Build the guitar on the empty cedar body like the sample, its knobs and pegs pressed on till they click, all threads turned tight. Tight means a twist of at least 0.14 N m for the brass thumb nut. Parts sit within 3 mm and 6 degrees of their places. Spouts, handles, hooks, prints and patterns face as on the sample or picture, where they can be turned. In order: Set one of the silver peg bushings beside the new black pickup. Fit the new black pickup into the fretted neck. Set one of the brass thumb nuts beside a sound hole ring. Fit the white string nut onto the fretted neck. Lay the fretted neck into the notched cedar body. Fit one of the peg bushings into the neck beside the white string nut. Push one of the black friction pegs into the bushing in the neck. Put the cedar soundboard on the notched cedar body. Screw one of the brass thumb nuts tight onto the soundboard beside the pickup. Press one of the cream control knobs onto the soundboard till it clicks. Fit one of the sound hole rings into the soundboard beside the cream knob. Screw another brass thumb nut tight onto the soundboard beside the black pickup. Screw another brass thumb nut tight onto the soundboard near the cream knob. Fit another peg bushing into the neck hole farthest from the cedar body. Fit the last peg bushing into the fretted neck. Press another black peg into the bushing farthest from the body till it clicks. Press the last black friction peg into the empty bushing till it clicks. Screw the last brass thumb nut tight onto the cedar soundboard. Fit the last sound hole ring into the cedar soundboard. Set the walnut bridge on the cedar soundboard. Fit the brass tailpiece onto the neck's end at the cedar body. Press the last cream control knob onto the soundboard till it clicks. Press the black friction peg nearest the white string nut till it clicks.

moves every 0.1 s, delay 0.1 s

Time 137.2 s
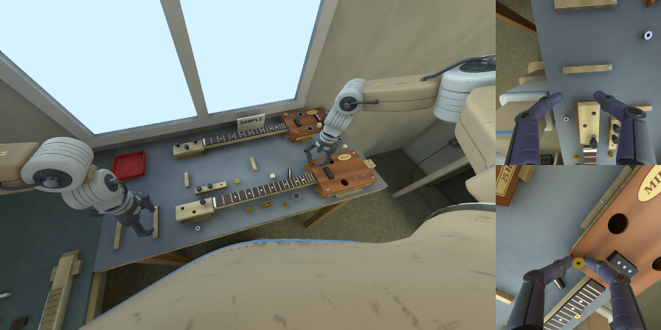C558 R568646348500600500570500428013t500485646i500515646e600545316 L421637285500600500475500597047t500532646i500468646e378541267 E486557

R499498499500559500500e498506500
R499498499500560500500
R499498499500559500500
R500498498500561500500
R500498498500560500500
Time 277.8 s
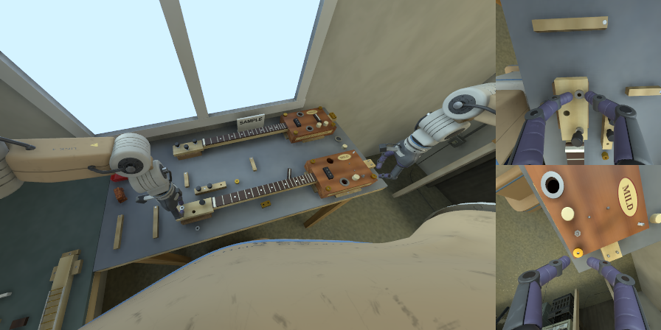C558 R625637331500600500521500598025t500479646i500521646e632542283 L438649299499600500473500596018t500518645i500483646e397551280 E486557

hold
hold
L501493498
L502488496500498500500t500503500i500497500
L506487491500490500500t500504500
L509489487499481500500
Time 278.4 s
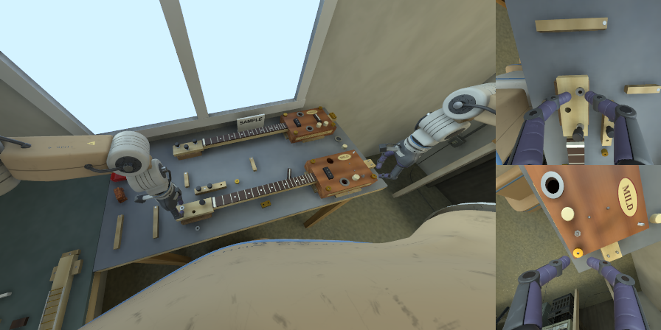C558 R625637331500600500521500598025t500479646i500521646e632542283 L439646298499600500470500595023t500519645i500480647e396550280 E486557

L512492485500473500500e509497505
L513495484500469500500e510495506
L512497484500468500500e508500504
L513499484500467500500t500501501e508501504
L513501484500467499500e511499505
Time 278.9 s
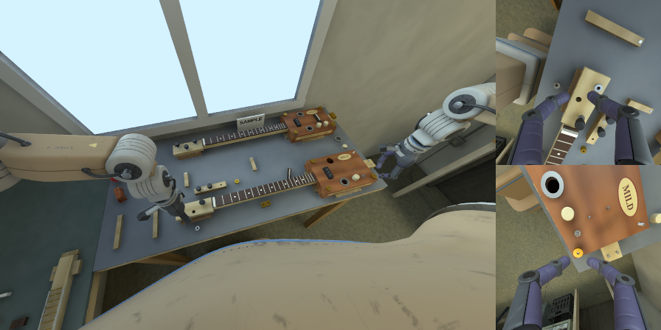C558 R625637331500600500521500598025t500479646i500521646e632542283 L446643290499600500427500568027t500522645i500478646e400549283 E486557

L512502485500466500500
L511505486500467500500
L510508486500468499500e510508502
L507509490500473500500e509504503
L504509494500478500500e506506501
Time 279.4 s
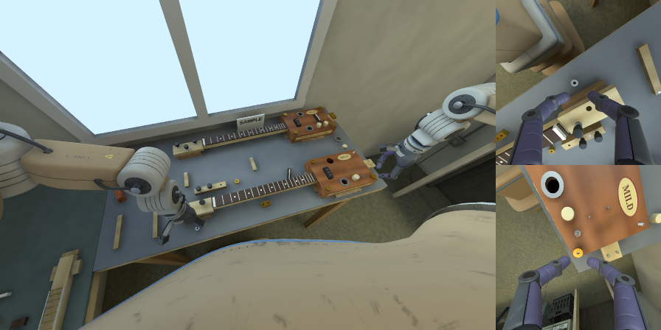C558 R625637331500600500521500598025t500479646i500521646e631542283 L452646284500600500402500520028t500523646i500478646e404552284 E486557

L501507497500488500500e503505500
L499505498500495500500
L499502498
hold
hold
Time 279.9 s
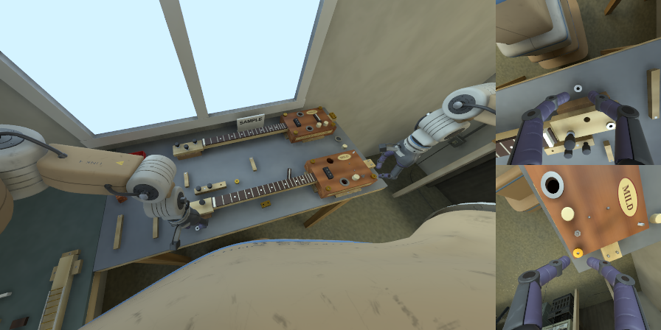C558 R625637331500600500521500598025t500479646i500521646e632542283 L453649283500600499400500499028t500523646i500478646e406554284 E486557

hold
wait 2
L499505500
L499511500
L500513499
L500513499
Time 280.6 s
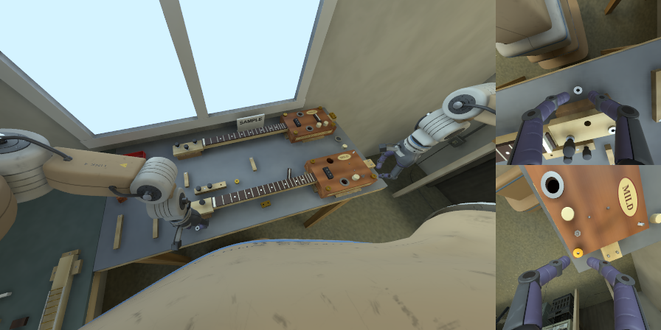C558 R625637331500600500521500598025t500479646i500521646e632542283 L453653283500600499400500499028t500523646i500478646e407556283 E486557

L500511499
L499509499t500494500i500505500
L499506499501500499500
L499504499t500494500
Lt500494500i500505500
